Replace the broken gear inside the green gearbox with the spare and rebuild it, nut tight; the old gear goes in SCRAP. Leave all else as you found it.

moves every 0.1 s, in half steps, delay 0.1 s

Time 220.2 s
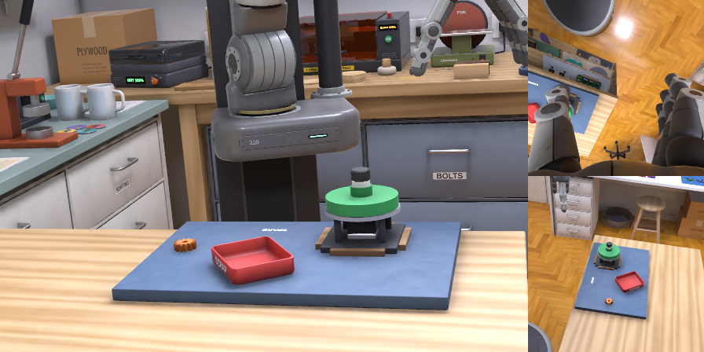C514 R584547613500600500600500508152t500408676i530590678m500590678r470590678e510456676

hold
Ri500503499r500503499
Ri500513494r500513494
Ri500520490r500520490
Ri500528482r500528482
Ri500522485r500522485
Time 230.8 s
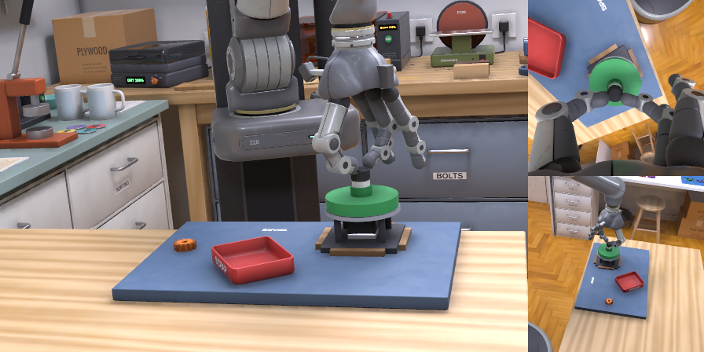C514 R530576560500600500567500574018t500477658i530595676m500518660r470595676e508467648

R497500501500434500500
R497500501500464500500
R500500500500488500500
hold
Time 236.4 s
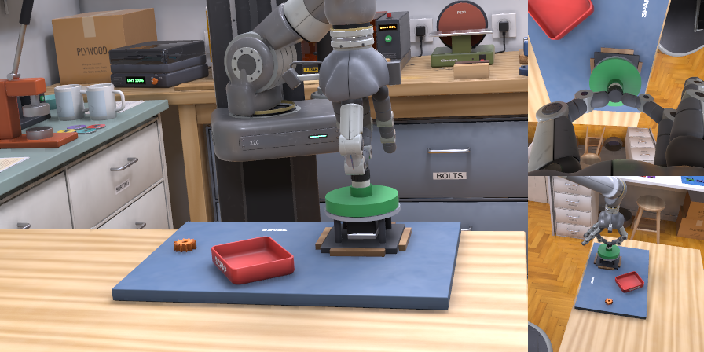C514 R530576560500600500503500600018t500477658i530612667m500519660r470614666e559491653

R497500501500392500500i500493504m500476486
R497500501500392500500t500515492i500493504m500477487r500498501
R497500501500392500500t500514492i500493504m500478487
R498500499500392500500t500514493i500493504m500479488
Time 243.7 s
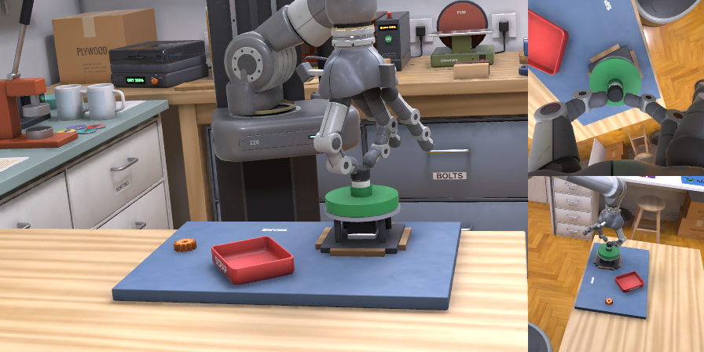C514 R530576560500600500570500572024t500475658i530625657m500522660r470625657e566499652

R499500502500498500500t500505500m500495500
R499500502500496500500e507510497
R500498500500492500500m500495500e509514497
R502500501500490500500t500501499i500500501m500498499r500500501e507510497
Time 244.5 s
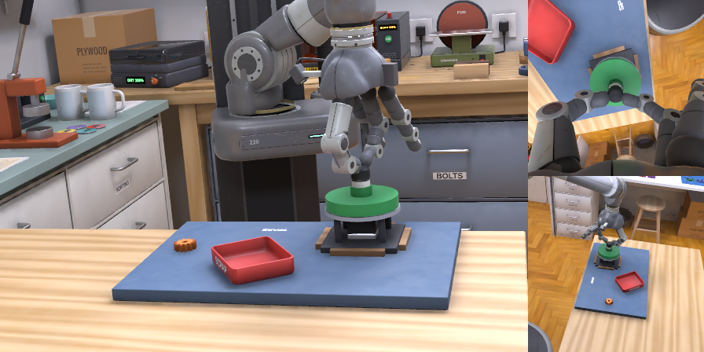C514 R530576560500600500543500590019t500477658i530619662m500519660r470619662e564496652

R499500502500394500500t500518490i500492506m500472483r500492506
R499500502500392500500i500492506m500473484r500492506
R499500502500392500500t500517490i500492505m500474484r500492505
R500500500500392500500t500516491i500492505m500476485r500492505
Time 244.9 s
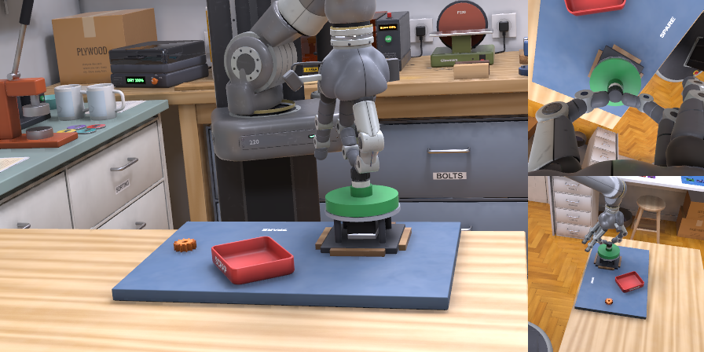C514 R530576560500600500463500593019t500477658i530610668m500519660r470610668e553484653

R500500500500392500500t500515491i500492505m500477486r500492505
R498500499500392500500t500514492i500492505m500478487r500492505
R498500499500392500500i500493504m500479488r500493504
R498500499500392500500i500496502m500480488r500496502
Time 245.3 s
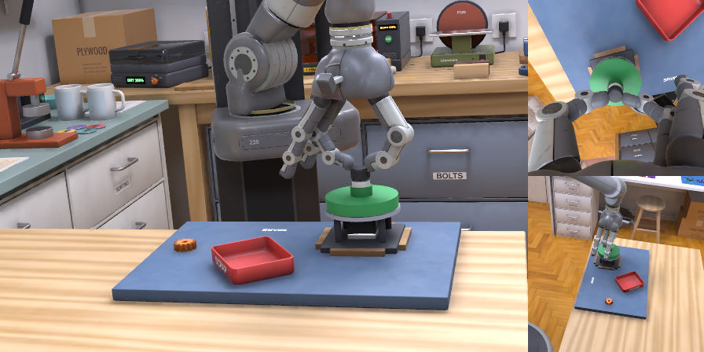C514 R530576560500600500406500534019t500477658i530601674m500519660r470601674e542476653

R498500499500392500500t500513493i500498501m500480489r500498501
R500500500500392500500i500498501m500481489r500498501
R500500500500394500500
R500500500500392500500e469490496
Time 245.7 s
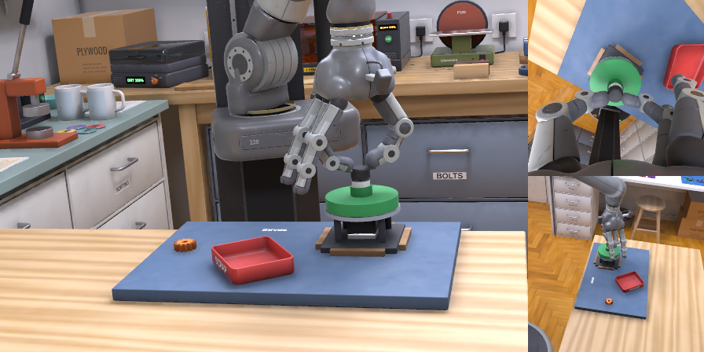C514 R530576559500600500411500454019t500477658i530598675m500519660r470598675e532472652

R500500500500392500500
R500500500500392500500i500499500r500499500
R500500500500394500500
R500500500500392500500
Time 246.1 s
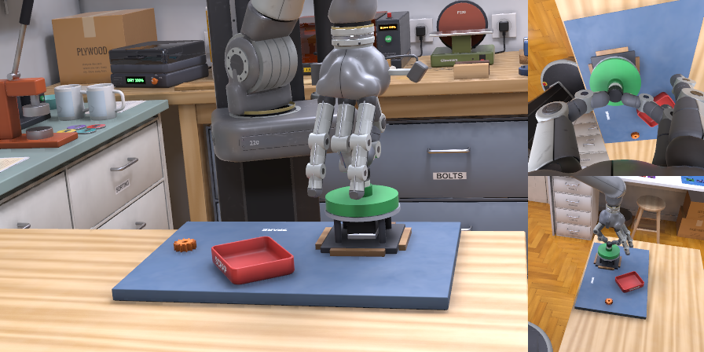C514 R530576559500600500465500406019t500477658i530597676m500519660r470597676e527470651

R500500500501392498500i500498501r500498501
R500500500501392498500
R500500500500396500500
R500500500500398500500
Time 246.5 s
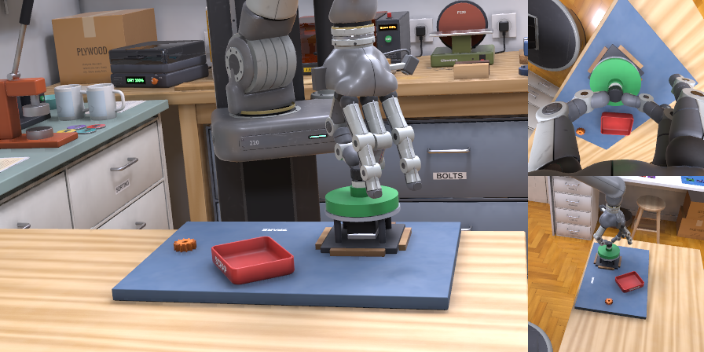C514 R530576560500600500554500416019t500477658i530595676m500519660r470595676e519468650

R500500500500396500500e483496496
R500500500500396500500
R500500500500398500500
R500500500501398498500
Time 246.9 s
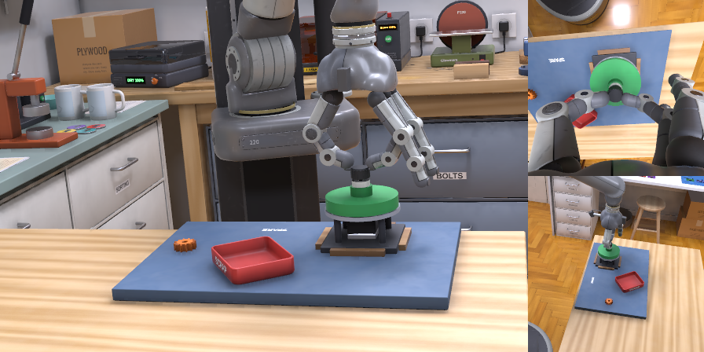C514 R530576560500600500598500480019t500477659i530595677m500519660r470595677e514467649

R500500500501398498500
R500500500500398500500
R500500500500398500500
R500500500500398500500
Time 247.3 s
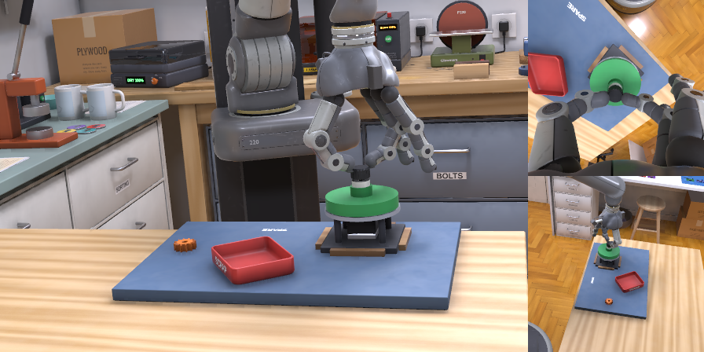C514 R530576560500600500588500547019t500477658i530595677m500519660r470595677e511467648

R500500500500404500500
R500500500500416500500
R500500500501440498500
R500500500501474498500
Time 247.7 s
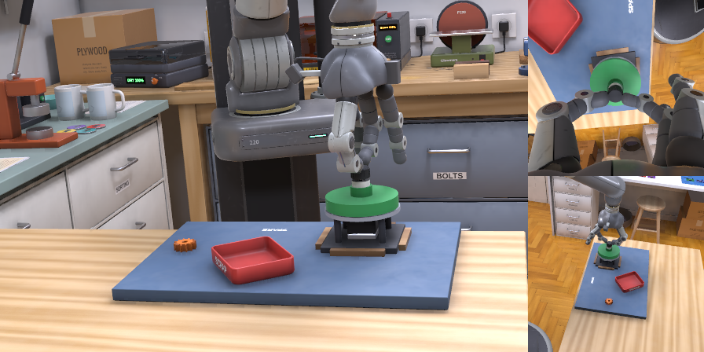C514 R530575560500600500538500592019t500477659i530595677m500519660r470595677e506467647

R500500500500494500500
hold
hold
R500500500500502500500t500506497m500490495
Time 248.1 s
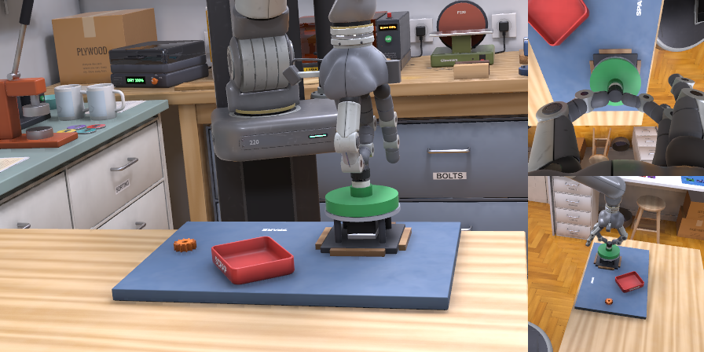C514 R530575560500600500532500595019t500477658i530595677m500519660r470595677e506467647

R500500500500504500500t500500499m500499500
R500500500500508500500t500498500m500501500
R500500500500516500500t500497500m500503500
R502500501500550500500t500496500m500504500
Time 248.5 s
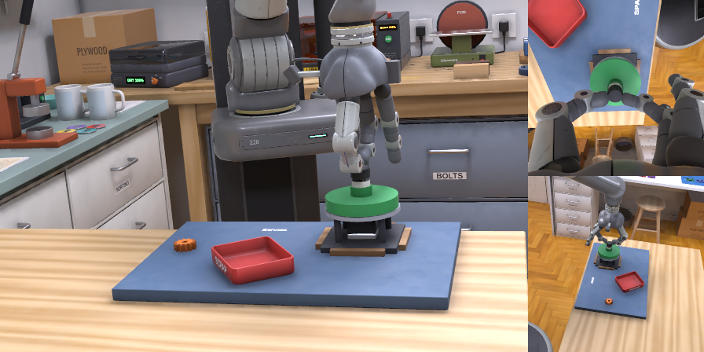C514 R530576560500600500539500592020t500476658i530595677m500520661r470595677e506467647

R503500499500586500500t500498500i500511494r500511494
R501500498500600500500i500517491r500517491
R501500498500602500500t500501500i500523486r500523486
R498500499500602500500
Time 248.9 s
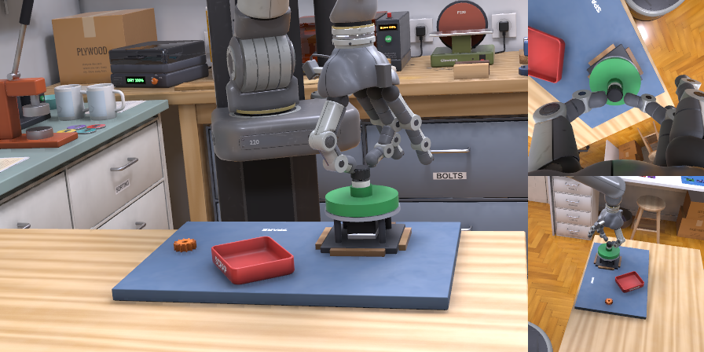C514 R530576560500600500585500553026t500474658i530607670m500523661r470607670e508467648

R500500500500602500500i500510492r500509493
R500500500500604500500i500506495r500506495e526502505
R498500499500604500500i500505496r500505496
R499500497500602500500
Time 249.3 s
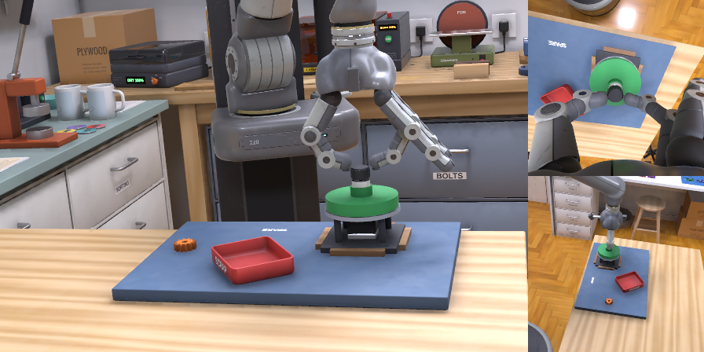C514 R530576560500600500594500466025t500475658i530621661m500523661r470621661e514467649

R498500499500602500500i500504496r500504496
R500500500500602500500
R499500502500602500500i500504496r500504496
R498500499500602500500i500503497
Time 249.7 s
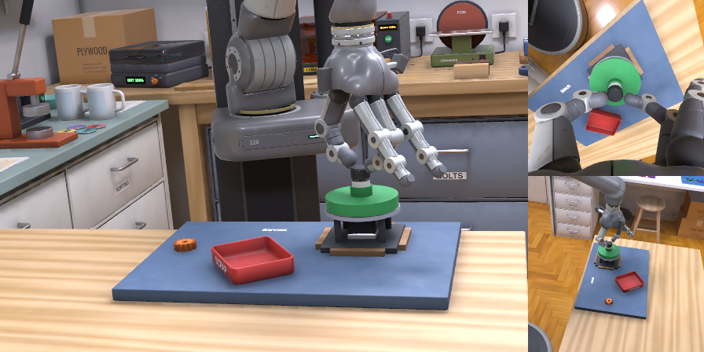C514 R530576559500600500551500414025t500475658i530621660m500523661r470621660e517468649

R498500499500602500500e528506504
R500500500500604500500
R499500502500606500500i500503497
R497500501500606500500r500505496
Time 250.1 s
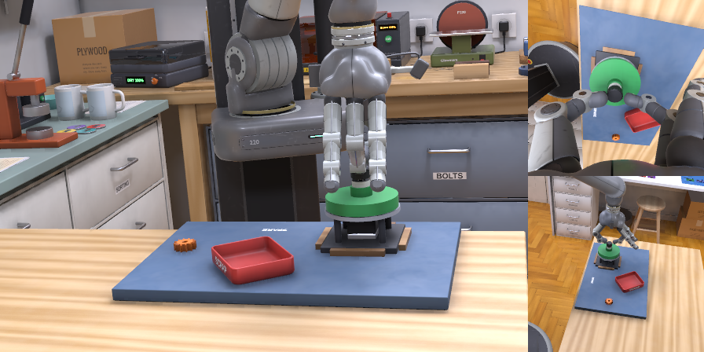C514 R530576559500600500464500407025t500475658i530620661m500523661r470621660e525469651

R497500501500606500500
R499500502500608500500i500503497r500503497e536512507
R499500502500608500500
R501500503500606500500i500503497
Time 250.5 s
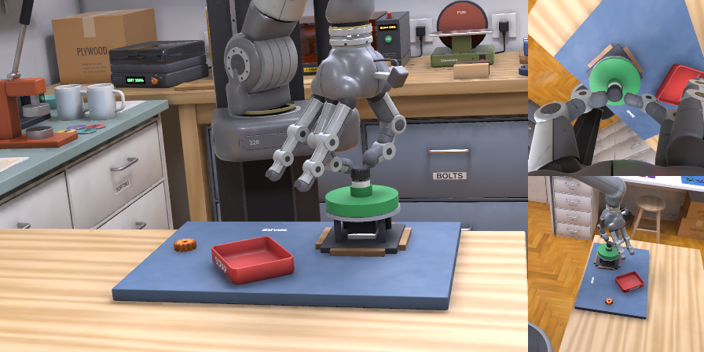C514 R529576560500600500411500455025t500475658i530619662m500523661r470625656e530471652

R499500502500608500500i500507494
R500500500500608500500i500507494
R502500501500606500500
R502502501500606500500e550528504
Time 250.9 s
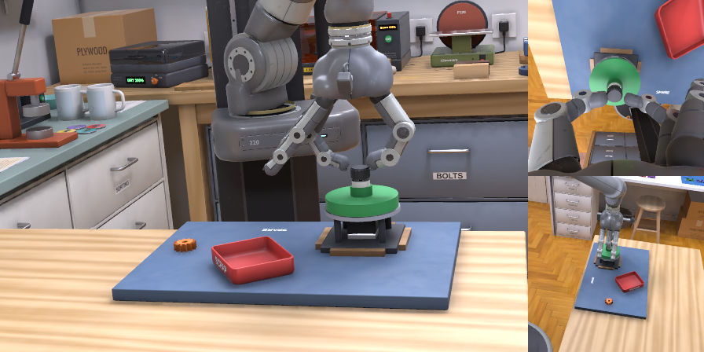C514 R529575560500600500411500545025t500475658i530624658m500523661r470625656e540475653

R502502501502608501500
R502500501502608501500
R502500501500608500500
R500500500500606500500
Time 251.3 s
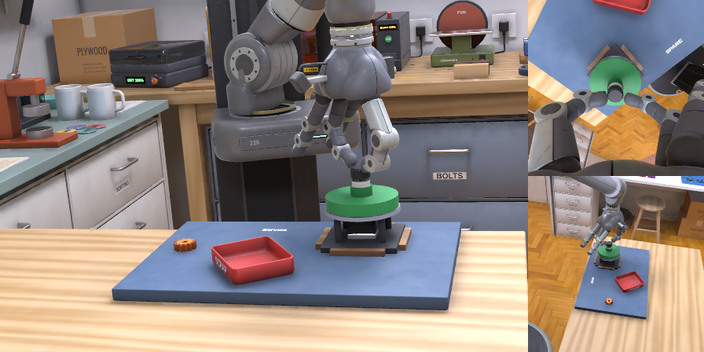C514 R530576560500600500464500593025t500475658i530625657m500523661r470625656e549481653

R500500500500606500500
R501502498502606501500
R502502501502606501500
R501500498500588500500
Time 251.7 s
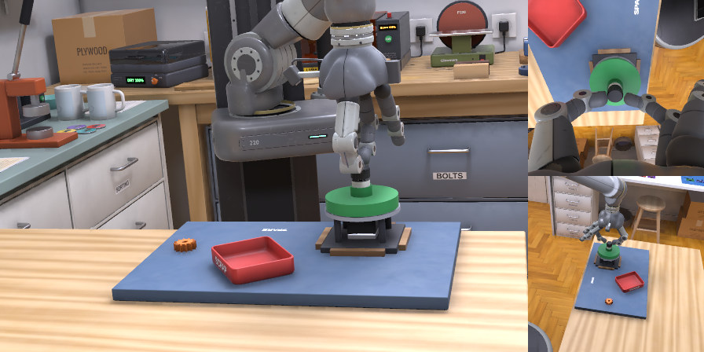C514 R530576560500600500544500590025t500475658i530625657m500523661r470625656e560491653

R500500500500546500500
hold
hold
hold
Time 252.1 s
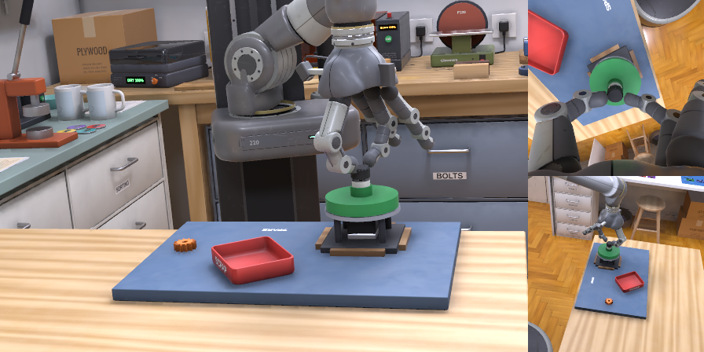C514 R530576560500600500570500572025t500475658i530625657m500523661r470625656e565498652

R500500500500498500500t500505500m500494500e504506501
R500500500500496500500e508510498
R500500500500492500500t500505500e504504501
R500500500500490500500t500501499m500497498r500499501
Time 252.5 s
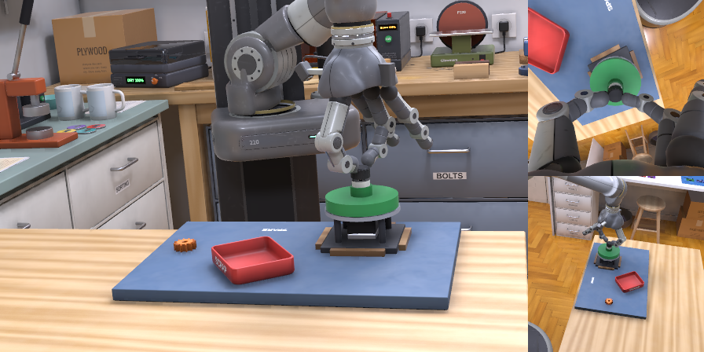C514 R530575560500600500568500573019t500477659i530625657m500519661r470625656e566499652

R500502500500482500500t500507495i500497502m500488492r500495505
R502502501500466500500t500513492i500494506m500479486r500493506
R499500502500436500500t500515491i500492506m500476485r500493506
R499498502500406500500t500516491i500492506m500475485r500492506
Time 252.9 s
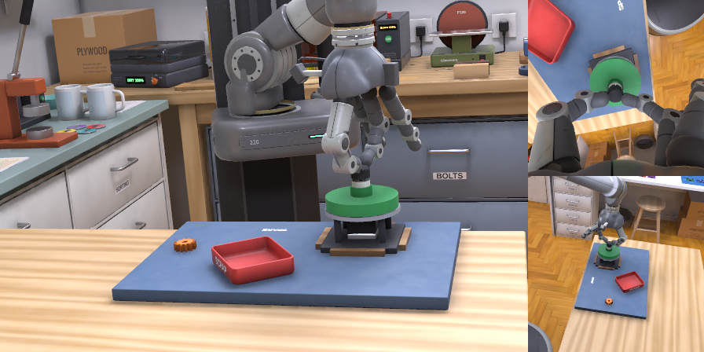C514 R530576560500600500550500586018t500477658i530620661m500519660r470620661e564497652

R497498501500394500500i500492506r500492506
R497498501500392500500i500492505m500476486r500492506
R497500501500392500500t500514492i500492505m500478487r500492505
R497500501500392500500i500492505m500479488r500492505
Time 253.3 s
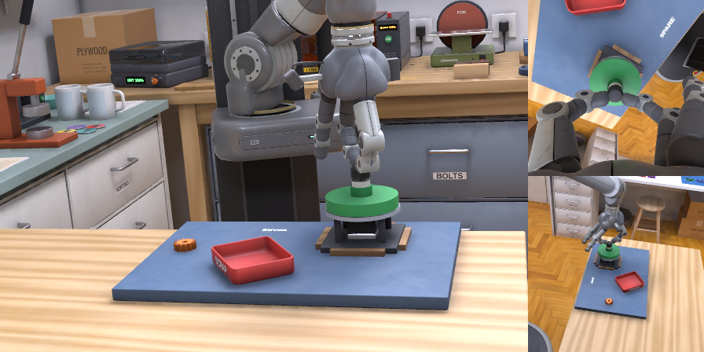C514 R530576560500600500462500593018t500477658i530609668m500518661r470610668e552483654

R498500499501392498500t500513493i500492505m500480489r500492505
R498500499501394498500t500512493i500492505m500481489r500492505
R498500499500392500500i500491504m500482490
R498500499500392500500i500493503
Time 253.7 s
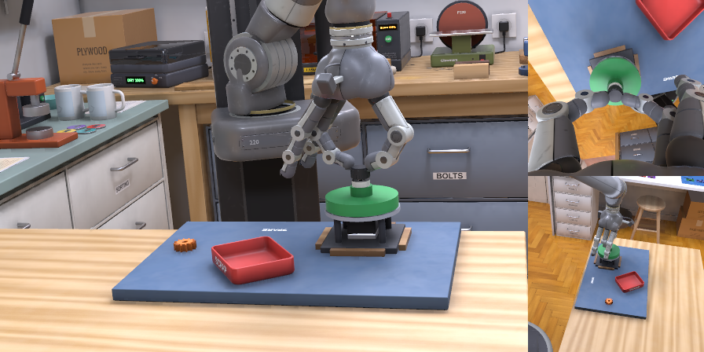C514 R530576560500600500410500544018t500477658i530601673m500518661r470602674e543477653

R498500499500392500500t500511494i500494502r500499500
R498500499500392500500
R499500497500394500500
R499500497501394498500m500483491r500497501
